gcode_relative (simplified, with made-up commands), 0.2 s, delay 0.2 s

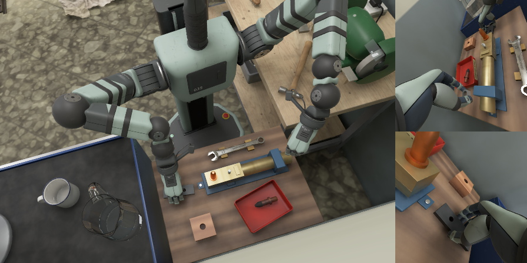R 437 -230 17, -1 -1 -100, 98 -18 0, 28, tips 13 19 104, 18 60 105, 3 60 105, -11 59 102. L 471 136 139, -1 0 -100, -65 76 0, 5, tips 13 -27 105, 13 -51 105, 6 -38 52, -8 -36 47. Base. Camera 664 -186 937, -40 9 -91, 35 93 -6

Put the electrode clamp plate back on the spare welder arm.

T1 G91 G1 X0.0 Y-0.2 Z34.5 A0.0 B0.0 C0.0 S12.9
T2 G91 G1 X-0.4 Y-0.1 Z0.2 A0.0 B0.0 C0.0 S0.1
